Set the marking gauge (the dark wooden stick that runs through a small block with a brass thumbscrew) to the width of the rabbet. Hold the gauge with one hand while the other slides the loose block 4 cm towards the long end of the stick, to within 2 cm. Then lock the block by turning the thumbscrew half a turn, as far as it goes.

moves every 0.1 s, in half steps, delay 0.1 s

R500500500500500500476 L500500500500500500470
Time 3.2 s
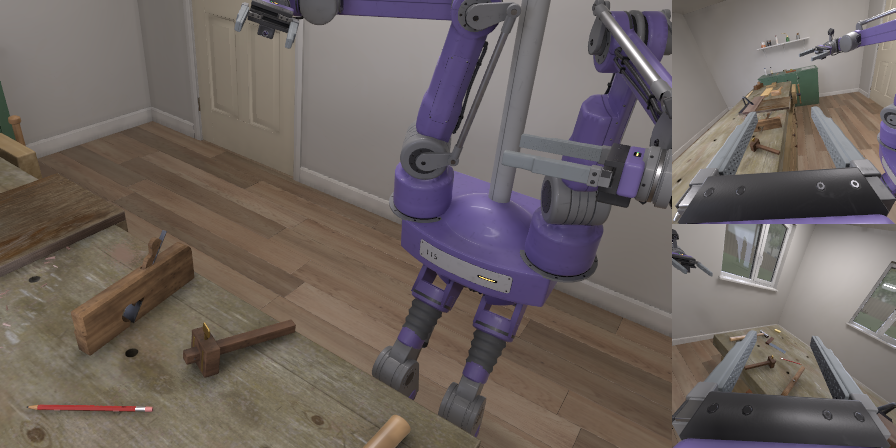C532 R475561499501507400404473498080e576551538 L564570411414507550551510585080e627551482

R498506490503498501500 L490506502488500501500
R494516470507496500500 L476518507473502499500
R487532446513492501500 L456534514451506500500
R481548423518488502500 L437550517431508499500
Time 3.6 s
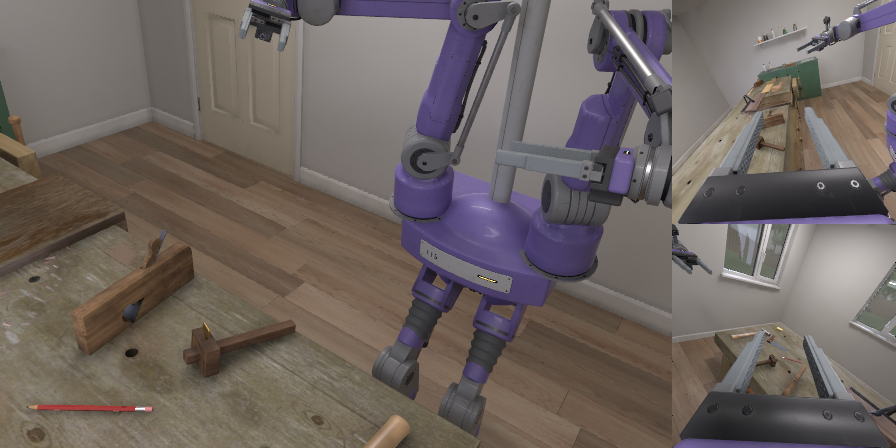C532 R474564493504512401404473493056e574550540 L559574412415516550552526581050e627551484

R476560409524486503500 L424562521420510500500
R474568406526486502500 L421570523417514499500
R473574405524488503500 L421574523416516498500
R471580403524488503500 L421578523417518497500
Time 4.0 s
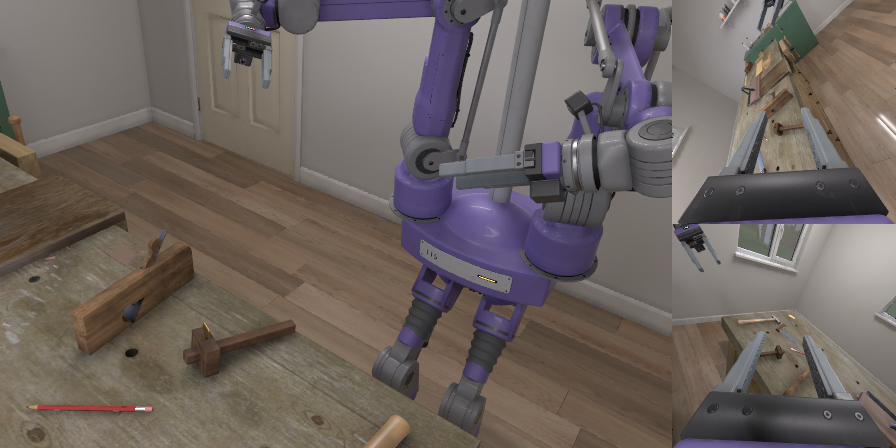C532 R468578473514528405406473479056e563549543 L542588417419544540559566547050e628550490

R470586404526488502500 L419584524418520494500
R469590402526488502500 L418588523418522494500
R469592402525488505500 L420590522419524493500
R470596404525490505500 L423592519422524489500
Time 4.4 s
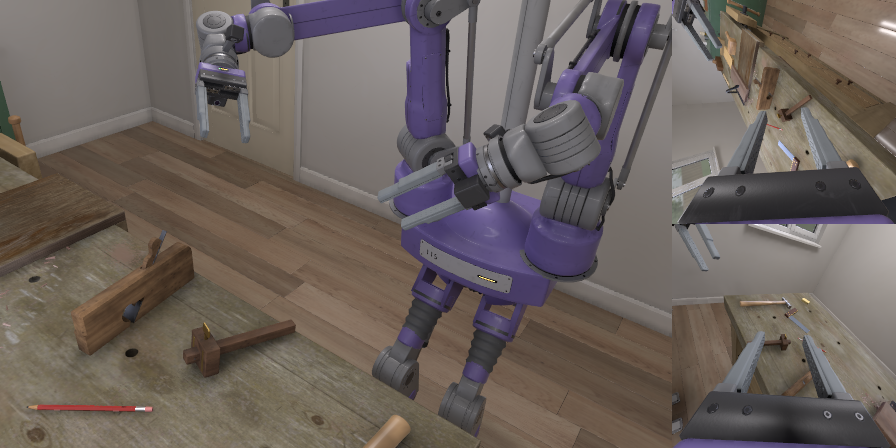C532 R462597452522545413409477465056e546552539 L525607422427565519565575493050e631549494

R472600407524490503500 L425594518423524488500
R476600409524490503500 L424594516425526486500
R478602413525490505500 L426596513427526483500
R481606416523490506500 L427598507427526480500
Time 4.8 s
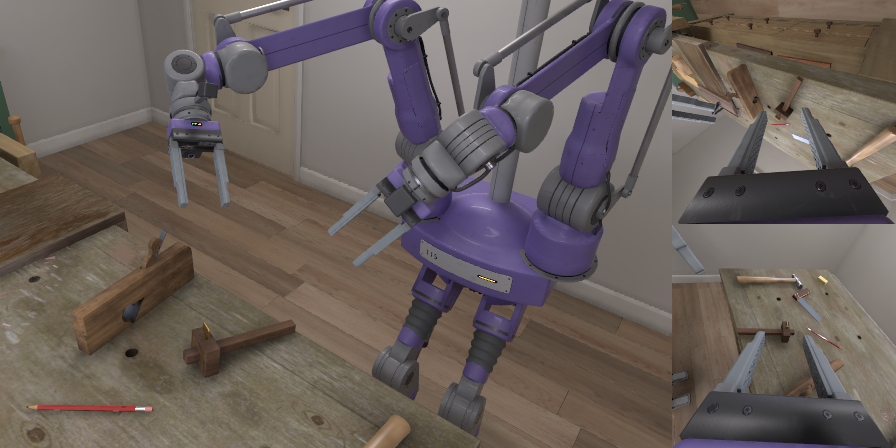C532 R457618433527560425413482454056e530560528 L509627426435576492566550444050e629550490

R486608420522492504500 L432600501430526480500
R493606427522492504500 L437600493434526478500
R500588444517494503500 L452582490447520481500
R504562463511496502500 L468558488466512487500
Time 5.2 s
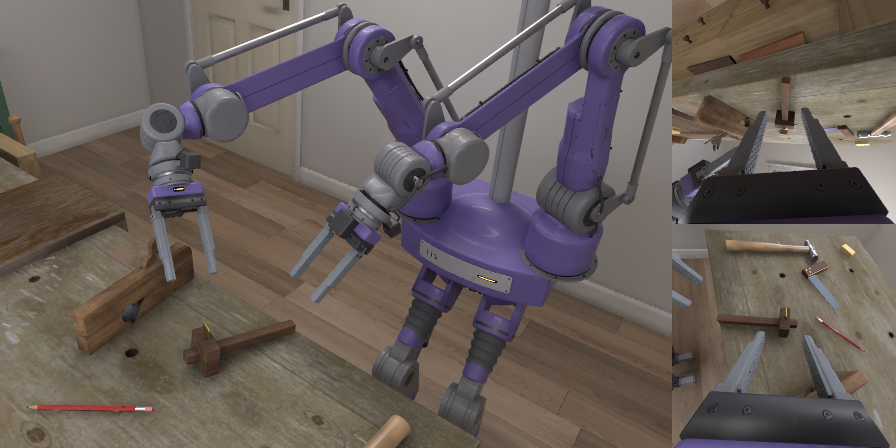C532 R455640417530571436416487447056e519572516 L495647425443575467557508418050e614553483

R505532482 L486532490483506493500
R505510494 L497512495
R502502499501500502500
R500500500
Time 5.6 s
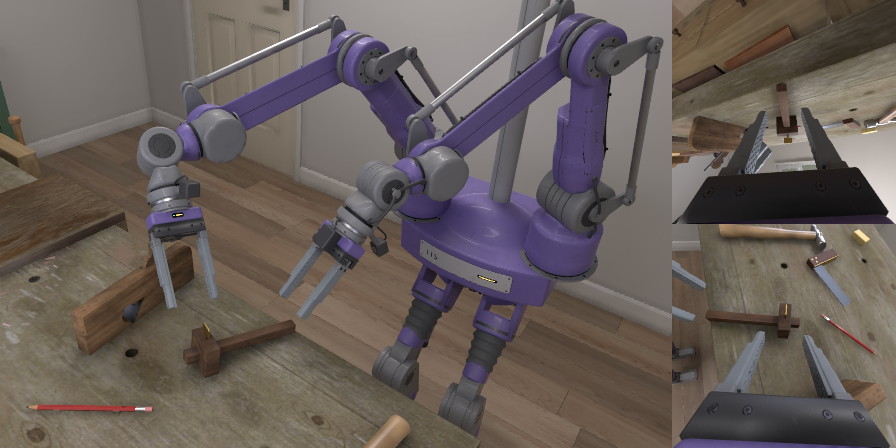C532 R456644415530573439417488446056e518574514 L494651424444574463555500416050e610555482

L500500500
R503508493 L495508496
R509520484 L483522490
R514534471 L473536482
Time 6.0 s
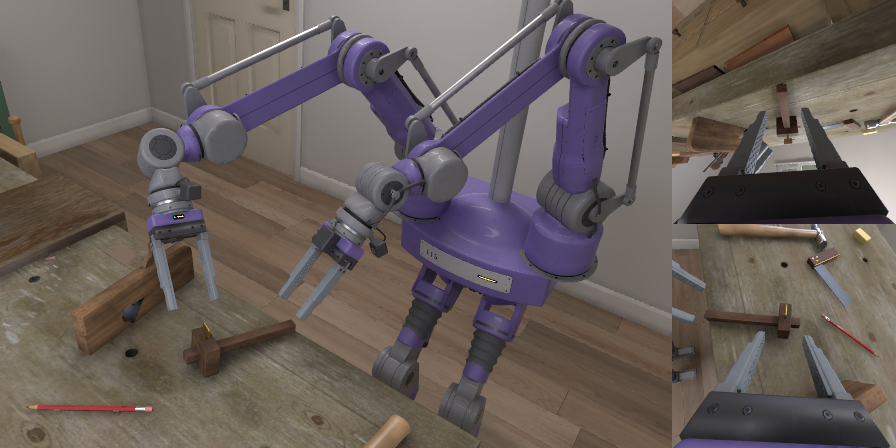C532 R457646413529573439417488446056e518574513 L492653423444574463555500416050e608556481

R515544463 L467544477
R515540465500498500500 L469542480
R512530475 L478530486
R508516487 L490516492
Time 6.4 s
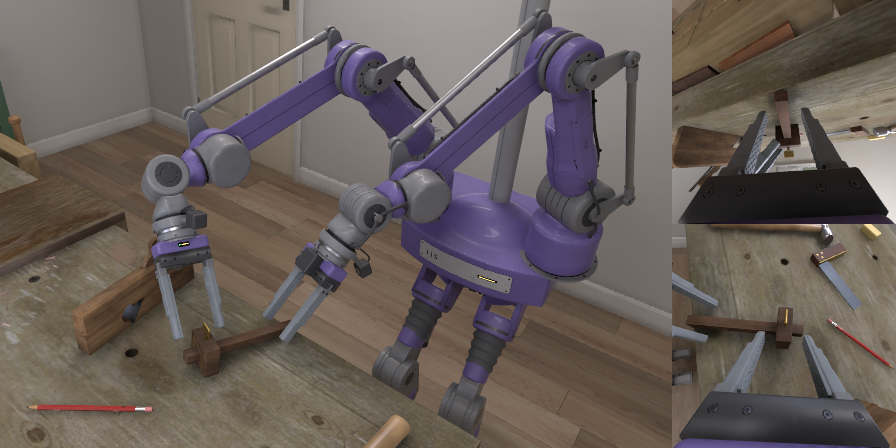C532 R460654406530573439417488445056e517578509 L486661419444574463555500416050e599561477

hold
L499500498
hold
R500500500500500500460 L500500500500498500460
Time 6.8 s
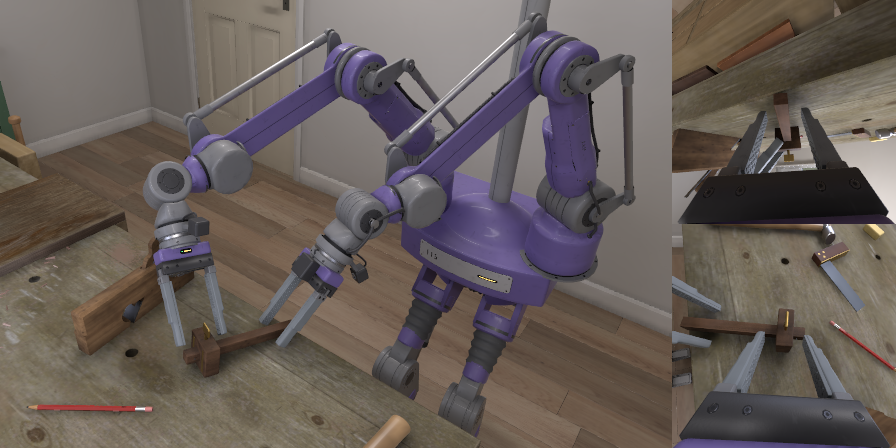C532 R460655406530573439417488445056e517579509 L485662419444574463555500417050e598561476

R500500500500500500460 L500500500500498500460
R500500500500500500460 L501500502500500500460
R500500500500500500460 L500500500500500500460
R500500500500500500462 L500500500500500500467
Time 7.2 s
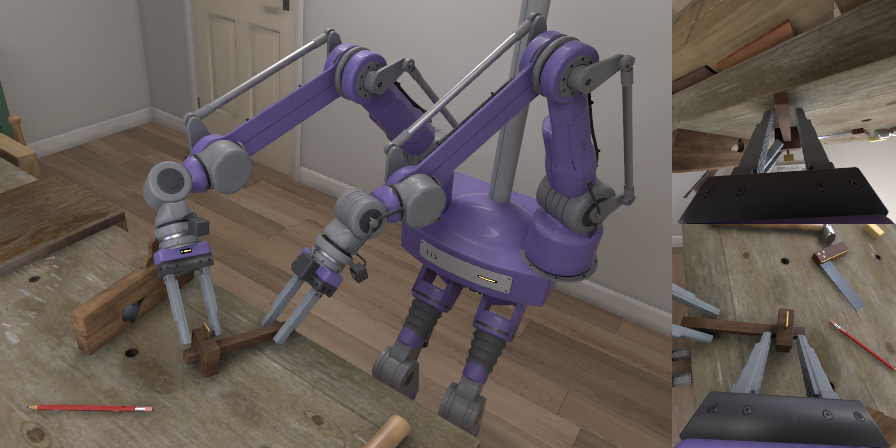C532 R460655406530573439417488445024e517579509 L486662419444574463556500417019e598561476

hold
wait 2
R505500504
R511500509 L500500500498500501500
R520500515498500501500 L500500500499500503500
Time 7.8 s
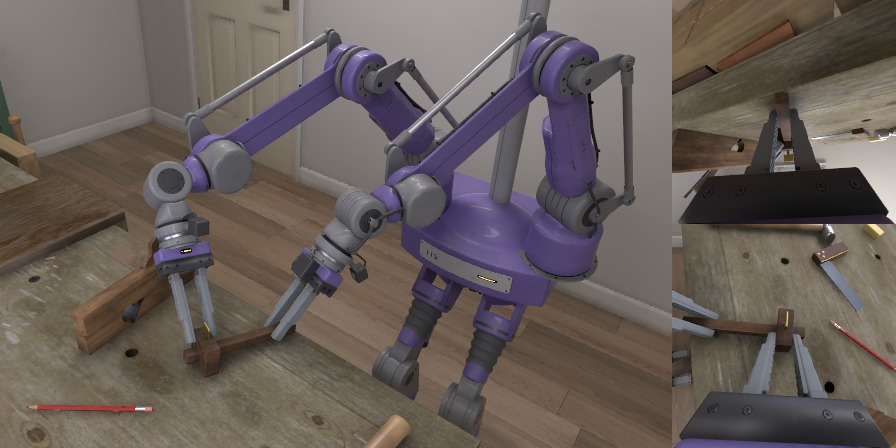C532 R461655406530573439417488445023e518577509 L485662419444574463555500417016e599561476

R526500516499500503500 L500498500498500504500
R529500517498500504500 L499498498498500504500
R527500518 L499498498498500504500
R520500515497500502500
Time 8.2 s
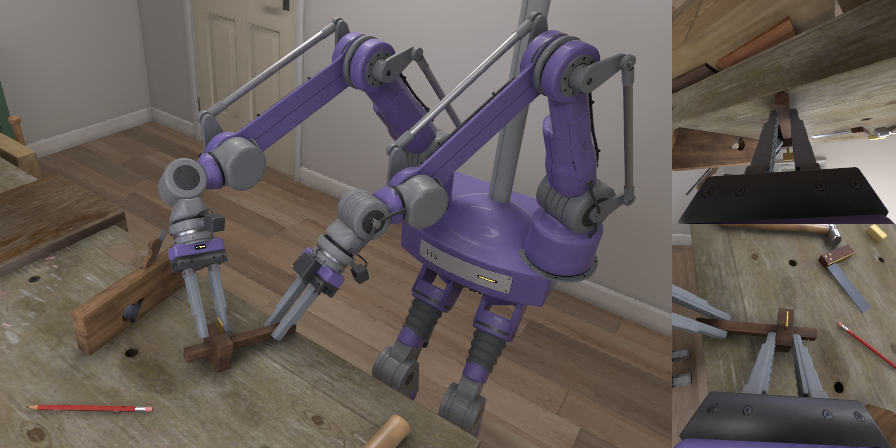C532 R466655410528573438417485446023e522572513 L485662419442572462555500417016e599561476

R515500511498498501500 L500498500498500501500
R509500506
hold
hold
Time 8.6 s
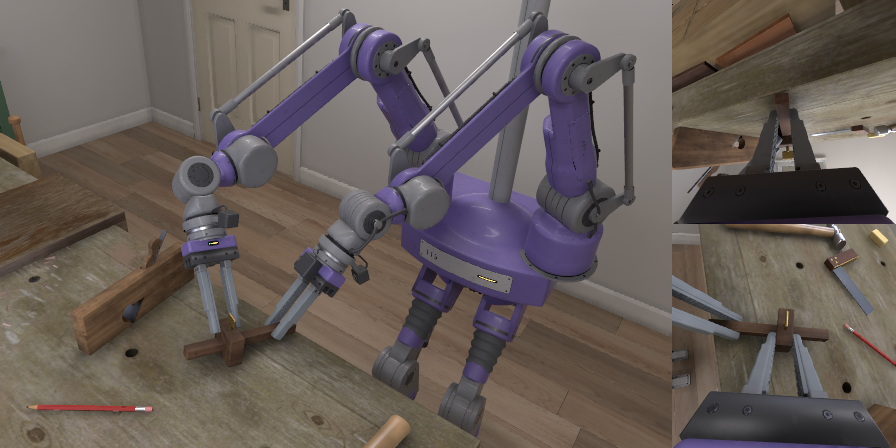C532 R469655412527573437418484446023e524570514 L486661419442572461555500417016e599561476

L500500500498500501500
hold
hold
R500500500500500500517
hold
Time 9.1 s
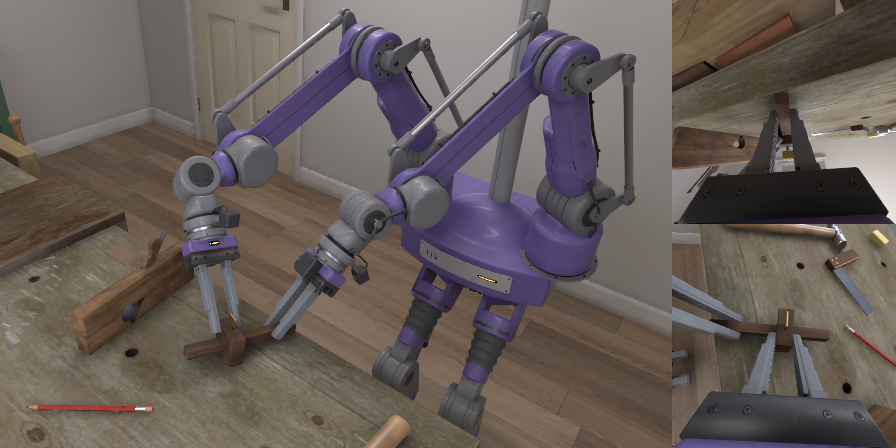C532 R469655412527573437418483445023e524570514 L486662419442571461555500417016e599561476

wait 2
L500500500
hold
R500498500
R501484504504500502500
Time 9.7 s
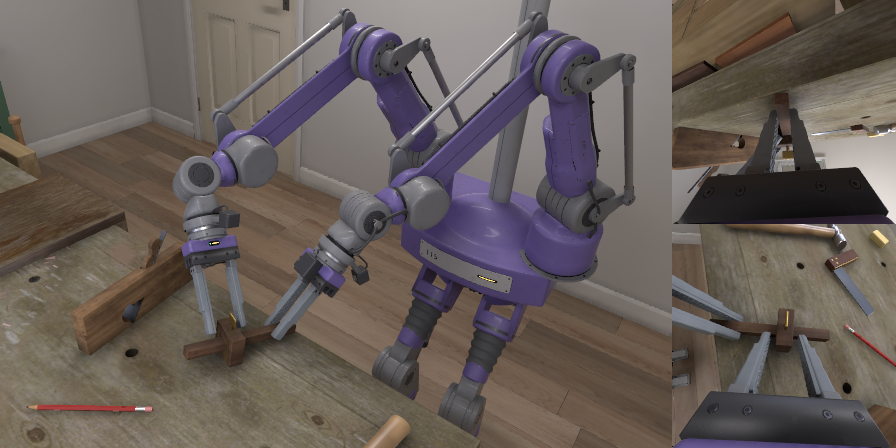C532 R469655412527573437418483445040e524570514 L486662419442571461555500417016e599561476

R502466506506500505500
R505454507514490520500
R506452505519478538500
R508462502518454553500
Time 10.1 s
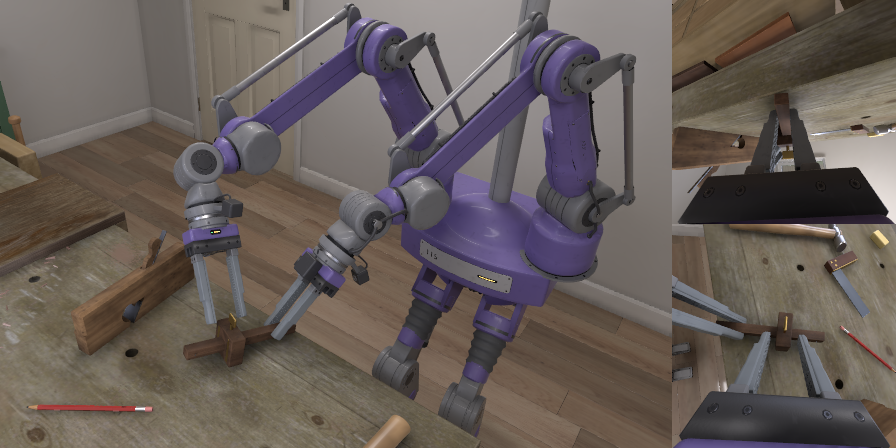C532 R469647413522580444423479440040e529566516 L486662419442571461555500417016e599561476

R506476498513432561500
R502488496512420560500
R503492498512416555500
R503494498513414550500
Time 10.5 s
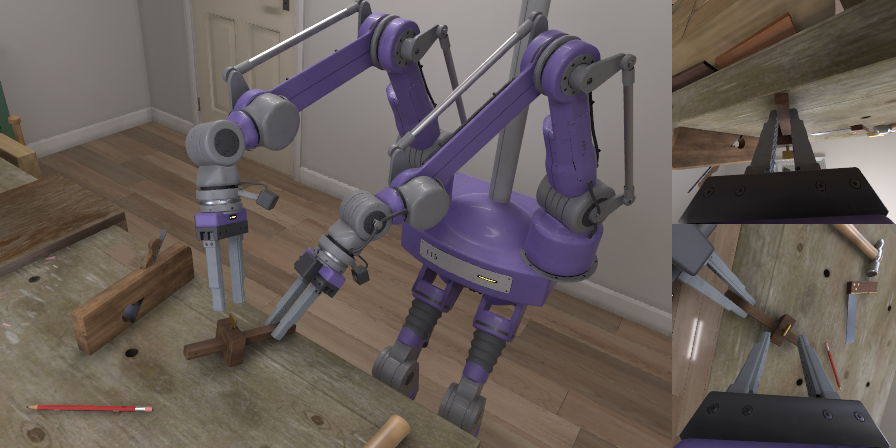C532 R470643413509591460474463411040e532565514 L486662419442571461555500417016e599561476

R503496498513412547500
R502500496515408543500
R502502496516406540500
R502504496518406536500
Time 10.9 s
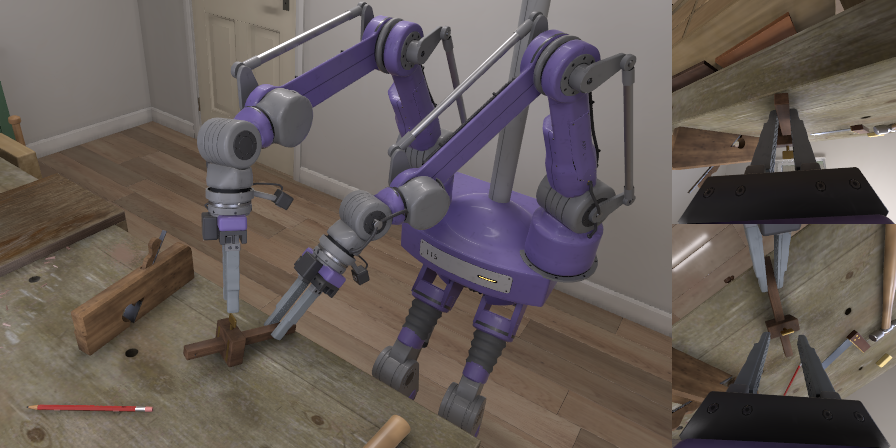C532 R471642412500596473545476414040e534566511 L486662419442571461555500417016e599561476

R502504496518406533500
R501504494521406530500
R501506494521404527500
R502508496522402524500
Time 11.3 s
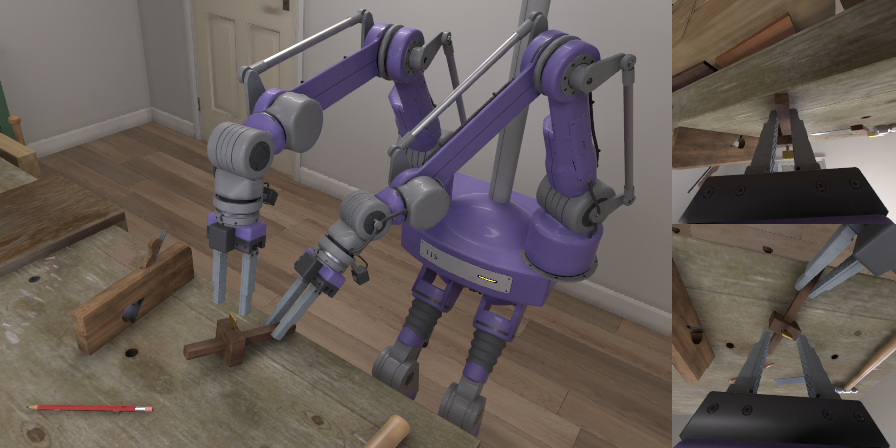C532 R471643411492598483593501463040e534569507 L486662419442571461555500417016e599561476

R501510497521402520500
R501516494520402518500
R498522494517408515500
R498526494511436509500
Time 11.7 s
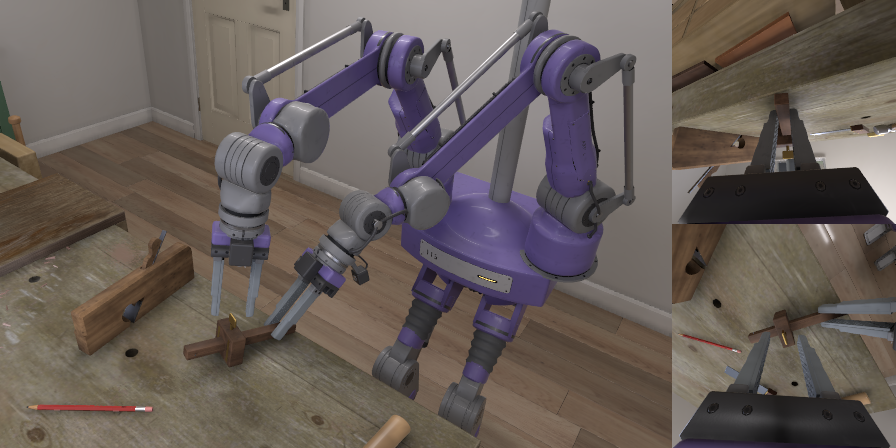C532 R472646410487599490593516534040e534571504 L486662419442571461555500417016e599561476

R498526497505468504500
R499516498
R499506498500498500500
hold
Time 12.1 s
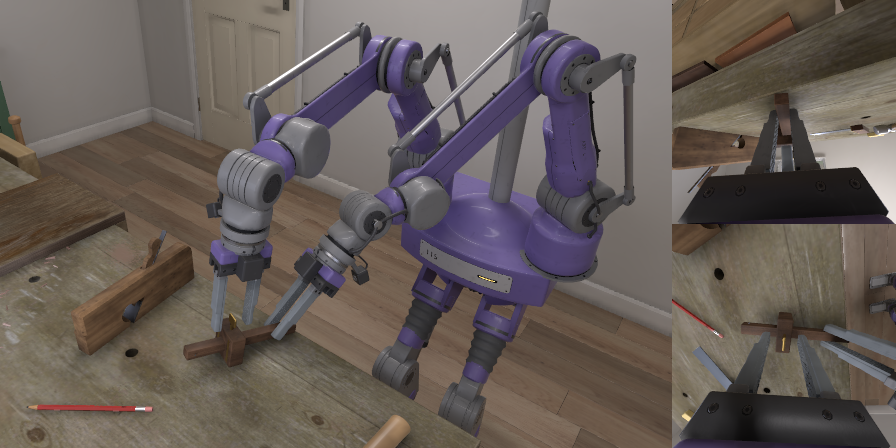C532 R471650409486599491582517554040e533572503 L486662419442571461555500417016e599561476

hold
R500500500500500500460
hold
hold
hold
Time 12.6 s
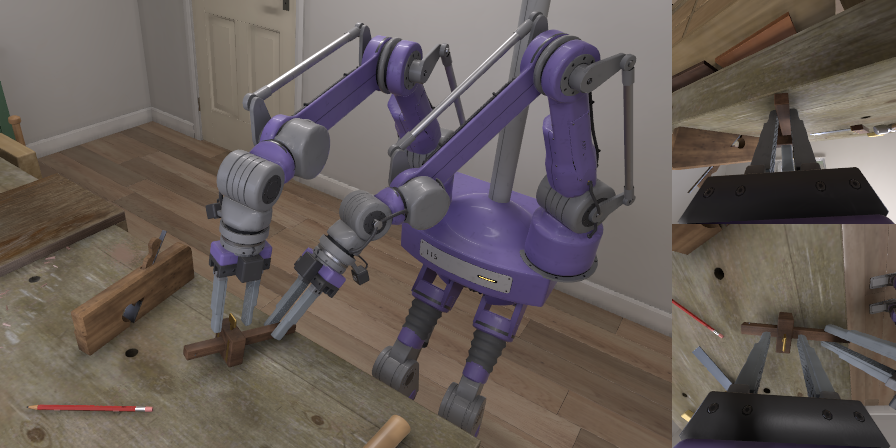C532 R471650409486599491582517555025e533572503 L486662419442571461555500417016e599561476

hold
hold
hold
hold
R502500499496526498500
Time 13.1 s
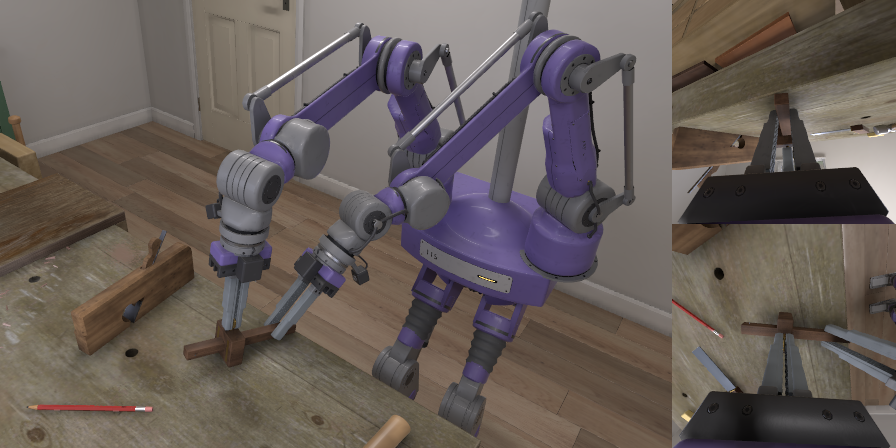C532 R471650409486599491582516555003e533572503 L486662419442571461555500417016e599561476

R502500499491556494500
R500500500489584491500
R500500500486600490500
R500500500486608490500
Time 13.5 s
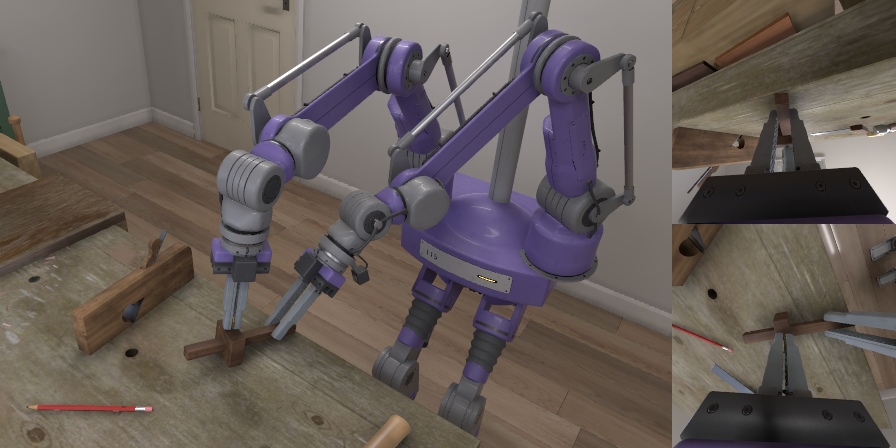C532 R471650409487599491598514512003e533572503 L486662419442571461555500417016e599561476

R500500500484610491500
R500498500483612490500
R500500500483612490500
R500500500485610489500
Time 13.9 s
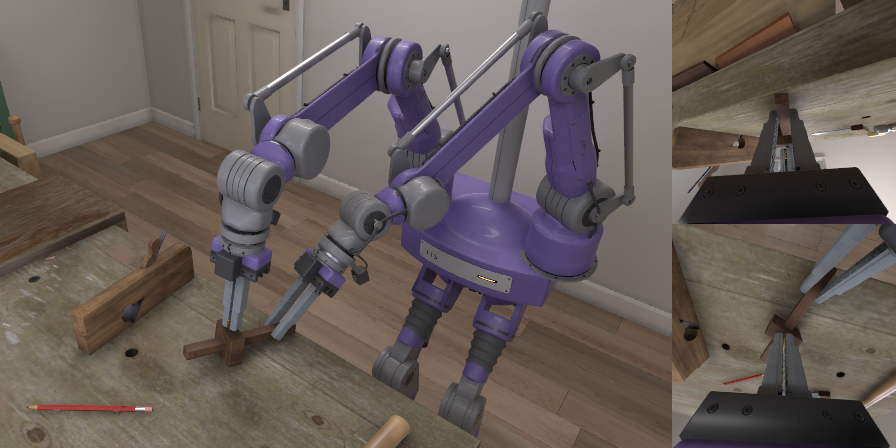C532 R471650409487599491576504436003e533572503 L485662419441571461555500417016e599561476

R500500500486610490500
R498500501484612491500
R498498501484612491500
R498500501484610491500
